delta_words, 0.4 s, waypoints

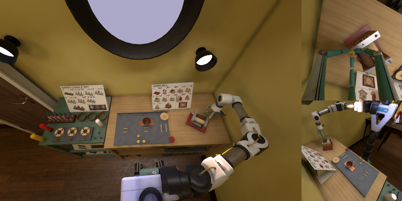R 549 1050 501, 0 100 0, -100 0 10, 20, tips 0 -17 198, 13 8 199, -15 10 198. Base. Camera 1182, -1 84 54, 100 1 0

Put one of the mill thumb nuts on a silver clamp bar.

R right 1 away 3 cw 64 close 15t499523492i472490488m530475483 B500500500
